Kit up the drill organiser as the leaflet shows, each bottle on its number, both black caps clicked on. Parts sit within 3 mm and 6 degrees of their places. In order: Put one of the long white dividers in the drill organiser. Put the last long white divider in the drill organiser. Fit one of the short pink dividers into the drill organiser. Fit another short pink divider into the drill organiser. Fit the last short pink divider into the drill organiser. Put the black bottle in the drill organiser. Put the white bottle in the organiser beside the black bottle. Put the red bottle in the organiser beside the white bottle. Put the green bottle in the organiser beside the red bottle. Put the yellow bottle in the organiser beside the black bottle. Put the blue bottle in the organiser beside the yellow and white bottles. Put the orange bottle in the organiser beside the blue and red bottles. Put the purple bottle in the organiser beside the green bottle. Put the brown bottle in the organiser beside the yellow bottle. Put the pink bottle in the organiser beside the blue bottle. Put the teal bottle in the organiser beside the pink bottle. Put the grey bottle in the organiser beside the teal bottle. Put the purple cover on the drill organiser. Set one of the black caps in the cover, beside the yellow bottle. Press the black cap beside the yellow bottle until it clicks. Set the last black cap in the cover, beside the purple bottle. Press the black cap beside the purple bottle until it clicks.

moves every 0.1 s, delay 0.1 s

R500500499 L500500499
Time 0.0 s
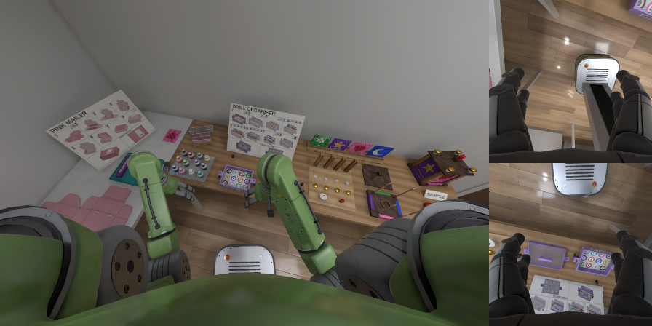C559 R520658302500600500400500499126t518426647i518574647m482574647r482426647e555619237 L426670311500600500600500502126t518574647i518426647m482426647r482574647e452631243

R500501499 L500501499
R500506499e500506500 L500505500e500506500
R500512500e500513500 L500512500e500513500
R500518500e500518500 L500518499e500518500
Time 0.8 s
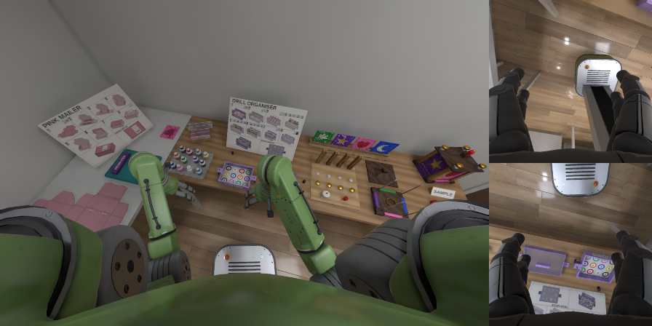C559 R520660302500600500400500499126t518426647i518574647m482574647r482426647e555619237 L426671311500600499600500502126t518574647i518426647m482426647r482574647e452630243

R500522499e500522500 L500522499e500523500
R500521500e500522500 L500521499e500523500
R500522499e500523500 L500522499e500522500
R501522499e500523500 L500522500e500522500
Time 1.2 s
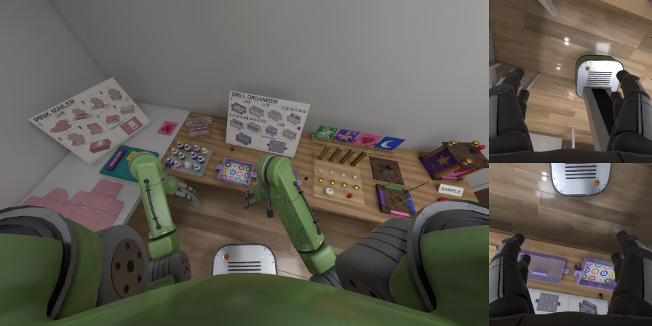C559 R520660302500600500400500499126t518426647i518574647m482574647r482426647e555619237 L426671311500600500600500502126t518574647i518426647m482426647r482574647e452630243

R501521500e500522500 L501521499e500522500
R500521500e500521500 L501521499e500522500
R500522499e500522500 L500522499e500522500
R500522499e500522500 L500522500e500522500
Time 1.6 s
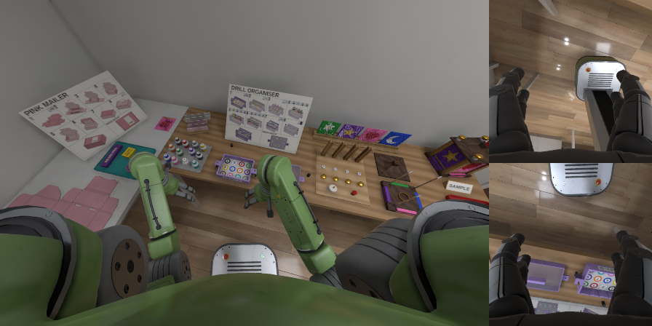C559 R520660302500600500400500499126t518426647i518574647m482574647r482426647e555619237 L426671311500600499600500502126t518574647i518426647m482426647r482574647e452630242

R500522499e500522500 L500521500e500522500
R500521499e500521500 L500520499e500521500
R500517499e500519500 L500517499e500519500
R500511500e499514501 L500512499e499515501
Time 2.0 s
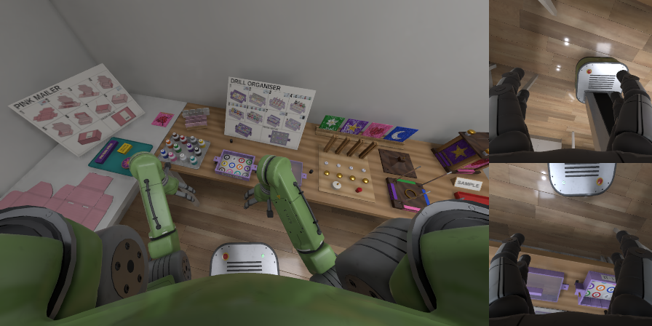C559 R520660302500600500400500499126t518426647i518574647m482574647r482426647e555619237 L426671311500600500600500502126t518574647i518426647m482426647r482574647e452630243

R501505500e499507501 Le499508501
hold
R500500499
hold
hold
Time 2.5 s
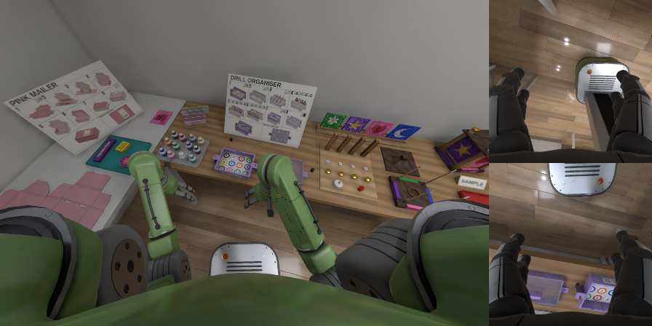C559 R520659302500600500400500499126t518426647i518574647m482574647r482426647e555620237 L426670311500600500600500502126t518574647i518426647m482426647r482574647e452631243

R508498509500503500500t500502500i500499500m500499500r500501500 L496493507t500498500i500502500m500502500r500498500
R517497519500506500500t500507500i500493500m500493500r500507500 L490486516500499500500t500493500i500507500m500507500r500493500
R525495530500511500500t500512500i500488500m500488500r500512500 L484478525500498500500t500488500i500512500m500512500r500488500
R531494538500514500500t500511500i500489500m500489500r500511500 L480473531500497500500t500489500i500511500m500511500r500489500
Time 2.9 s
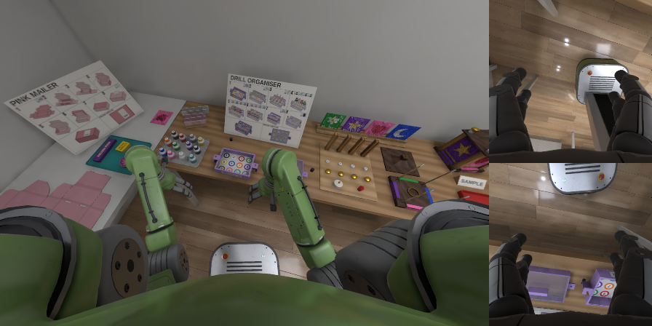C559 R525658307500600500400500505122t518431647i518569647m482569647r482431647e553619239 L423666316500600499600500503122t518569647i518431647m482431647r482569647e450629247

R538492543501517500500t500509499i500490499m500490499r500510499 L478469534501497500500t500491500i500511500m500511500r500489500
R543491545501520499500t500506500i500489500m500489500r500511500 L478468534501497500500t500494500i500511500m500511500r500489500
R546491543501521499500t500504500i500489500m500489500r500511500 L481473528t500495500i500511500m500511500r500489500
R549490540501521499500t500505500i500488500m500488500r500512500 L486480520501498501500t500495500i500511500m500511500r500489500
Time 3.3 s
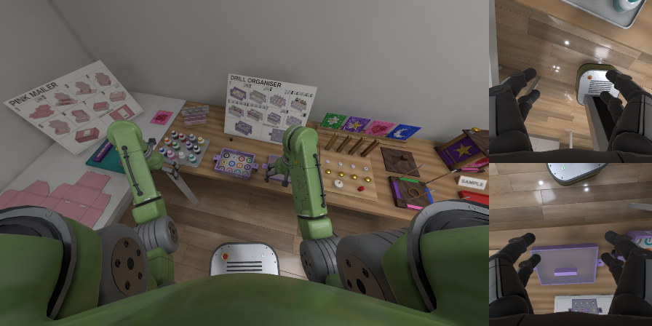C559 R542655326499600499405500531096t518443647i518555647m482555647r482445647e550617251 L414653330501600500600499507096t518557647i518445647m482445647r482555647e443619262

R550489533501519499500t500507500i500489500m500489500r500511500 L493489510t500494500i500511500m500511500r500489500
R549489528501517499500t500508500i500489500m500489500r500511500 Lt500492500i500511500m500511500r500489500
R541492521501514500500t500508500i500488500m500488500r500512500 Lt500491500i500512500m500512500r500488500
R531494515501510499500t500509500i500488500m500488500r500512500 L501499498500500500500t500491500i500512500m500512500r500488500
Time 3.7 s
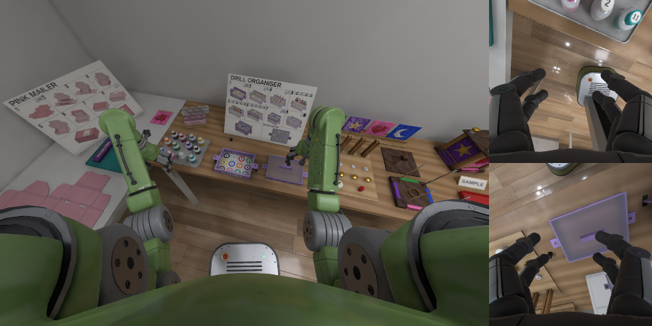C559 R562651340499600499417500555075t518451647i518542647m482542647r482458647e553614266 L411650334500600500600500508075t518549647i518458647m482458647r482542647e440614268

R517496508t500509500i500488500m500488500r500512500 Lt500491500i500512500m500512500r500488500
Rt500509500i500488500m500488500r500512500 Lt500492500i500512500m500512500r500488500
Rt500511500i500488500m500488500r500512500 Lt500490500i500513500m500513500r500488500
Rt500512500i500494500m500494500r500506500 L500500499t500488500i500513500m500513500r500487500
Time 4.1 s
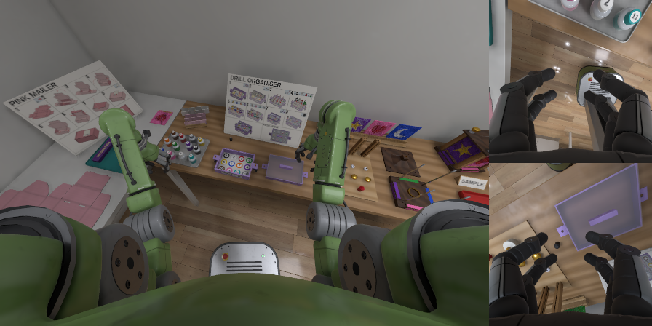C559 R568650343500600500420500560050t518462647i518528647m482528647r482472647e555613271 L411649334500600500600500508050t518538647i518472647m482472647r482528647e440614268

Rt500512500i500495500m500495500r500505500 Lt500488500i500513500m500513500r500487500
Rt500509500i500499500m500499500r500501500 Lt500487500i500506500m500506500r500494500
Rt500507498i500487496m500487496r500513496 Lt500487500i500506500m500506500r500494500
Rt500502500i500499500m500499500r500501500 Lt500487500
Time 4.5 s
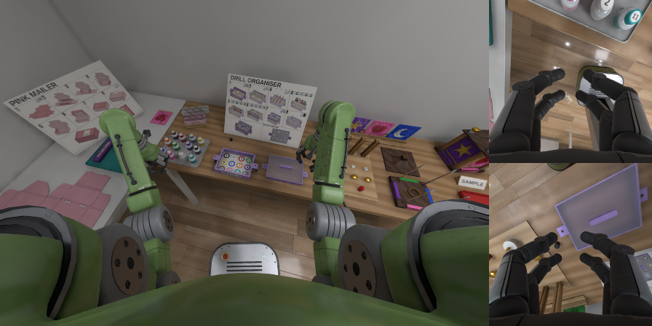C559 R568650343500600500420500560030t518475647i518522647m482522647r482478647e555613271 L411650334500600500600500508023t518523647i518484647m482484647r482516647e440614268

R500499498t500504499i500495499m500495499r500505499 Lt500493497i500513495m500513495r500487495
Rt500512497i500487495m500487495r500513495 Lt500498499i500502499m500502499r500498499
Rt500501501i500504501m500504501r500496501 L501499498t500498500i500499500m500499500r500501500
Ri500507502m500507502r500493502
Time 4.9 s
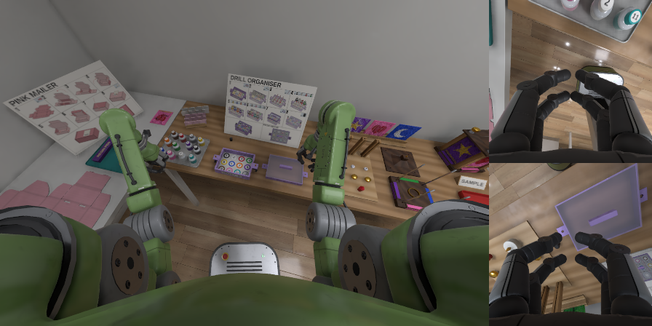C559 R568649343500600500420500560011t518484645i518511644m482511644r482489644e555613271 L411650334500600500600500508006t518514646i518492645m482492645r482509645e440614268

B501502497
Rt500498500 B505510489
B511520478
B516531466
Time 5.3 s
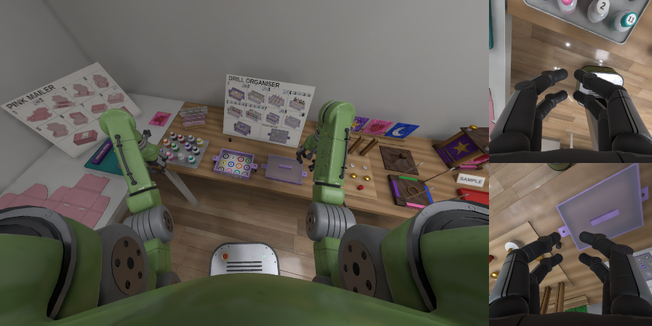C559 R567650343500600500420500560026t518479647i518521647m482521647r482479647e554613272 L411649334499600500600501508008t518512646i518488646m482488646r482512646e439614268

B521540456
B526547447
B530552441
B532556436
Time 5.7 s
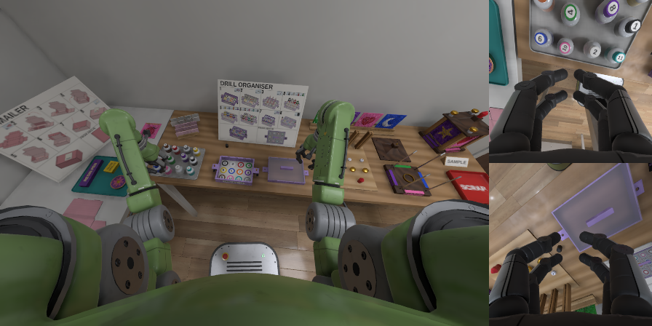C559 R568649343500600500420500560026t518479646i518521647m482521647r482479647e557613272 L411649334500600500600500508008t518512646i518488646m482488646r482512646e442614266

B533557434
L500500500 B532556435
B531554438
R501500499 B528549444
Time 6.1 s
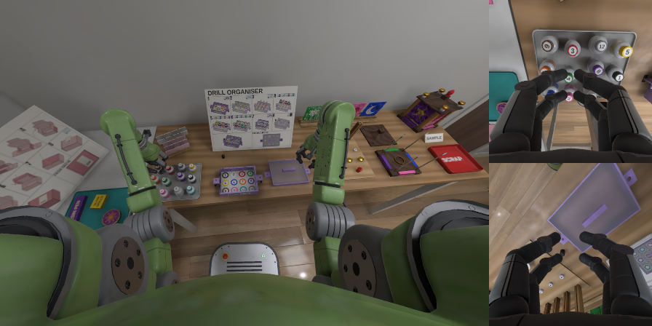C559 R568649343500600500420500560026t518479646i518521647m482521647r482479647e557613271 L411650334500600500600500508008t518512646i518488646m482488646r482512646e443614265

B524544450
B519536459
B514527470
B509516482
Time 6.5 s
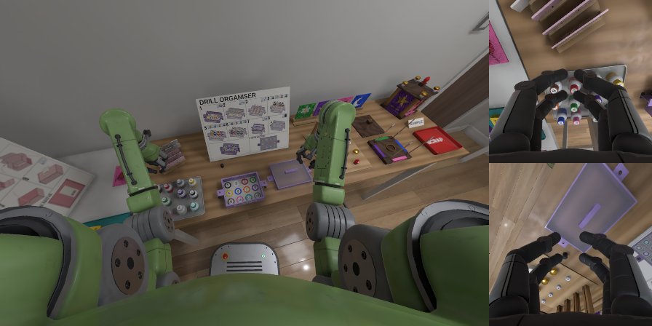C559 R569649342501600500420500560026t518479646i518521647m482521647r482479647e557613270 L412650334500600500600500508008t518512646i518488646m482488646r482512646e443614266

B503506493
hold
hold
hold
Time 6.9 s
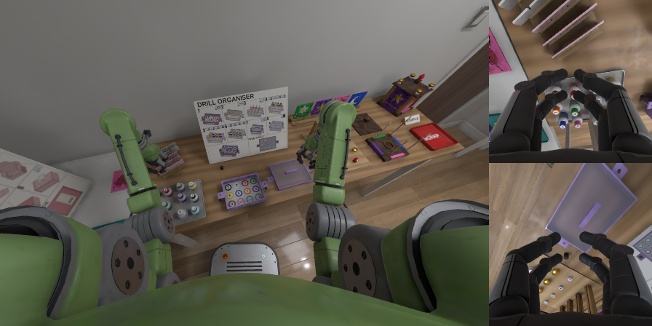C559 R569649342500600500420500560026t518479646i518521647m482521647r482479647e555613271 L412649334500600500600500508008t518512646i518488646m482488646r482512646e441614267

hold
hold
hold
hold
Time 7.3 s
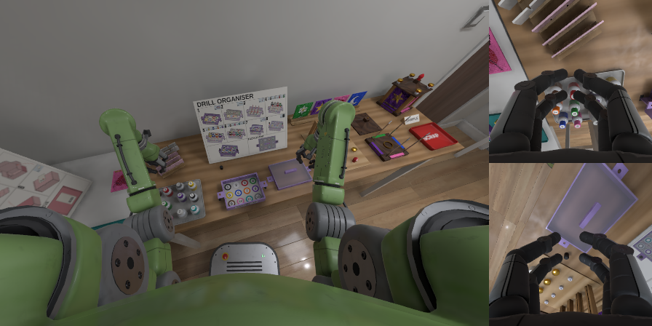C559 R568650343500600500420500560026t518479646i518521647m482521647r482479647e555613271 L411650334500600500600500508008t518512646i518488646m482488646r482512646e441614268

hold
L498498509500505500500
L495498522500512500500
L492499533500518500500e490493530
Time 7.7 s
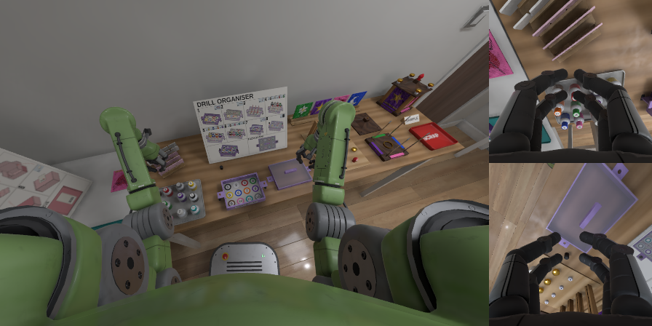C559 R568649343500600500420500560026t518479646i518521647m482521647r482479647e555613272 L410649337500600500600500503008t518512646i518488646m482488646r482512646e439614270

L491499539500523500500e489489533
L490498542501528500500e488486535
L489497543502530501500e488484536
L489497544502531501500
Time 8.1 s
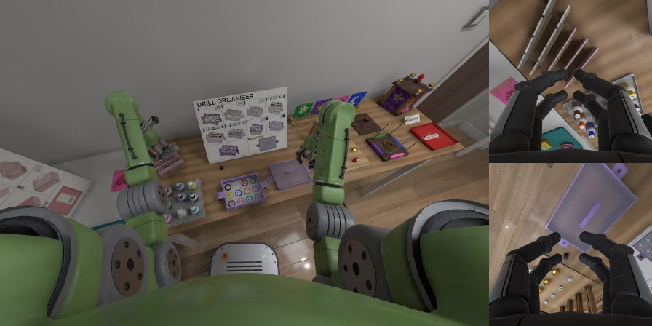C559 R568649343500600500420500560026t518479646i518521647m482521647r482479647e555613271 L407649354501600499595499468008t518512646i518488646m482488646r482512646e435609283

L489499545501531501500
L490503542501528501500
L492507536502523500500
L495512524502517500500
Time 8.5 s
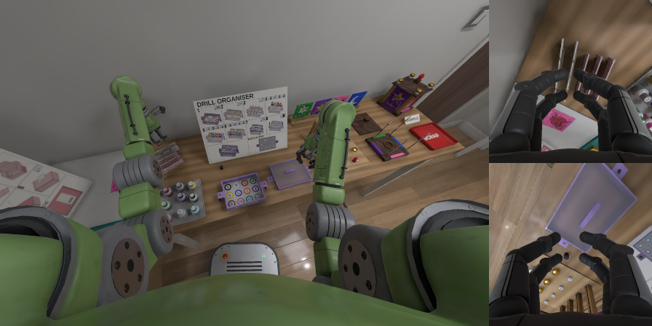C559 R568649342500600500420500560026t518479646i518521647m482521647r482479647e555613271 L402650372500600499573499432008t518512646i518488646m482488646r482512646e429603301

L497514511502510501500
L499510502501505501500
hold
L501499499
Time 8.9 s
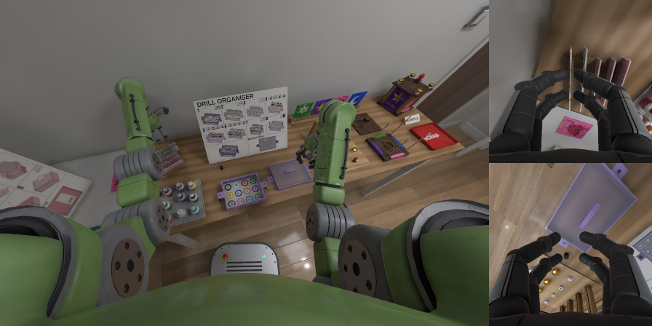C559 R568649342500600500420500560026t518479646i518521647m482521647r482479647e555613270 L400655377500600499563499422008t518512646i518488646m482488646r482512646e427603306

hold
L501501499
L499511498501499500500
L498520497
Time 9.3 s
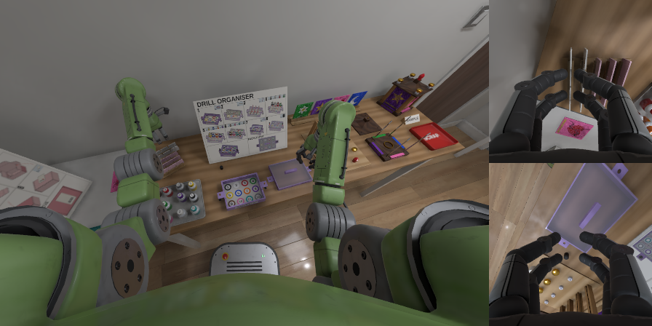C559 R568649342500600500420500560026t518479646i518521647m482521647r482479647e555613271 L401655378500600500563500422008t518512646i518488646m482488646r482512646e428603306

L499523497
L500519498
L500511499
hold
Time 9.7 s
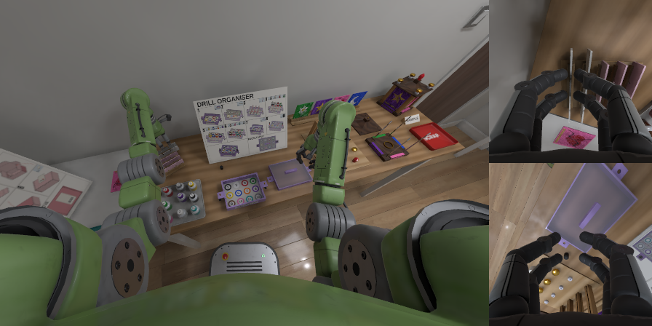C559 R568649342500600500420500560026t518479646i518521647m482521647r482479647e555613271 L400665377500600500564500423008t518512646i518488646m482488646r482512646e428607305

L501499499
hold
hold
hold
hold
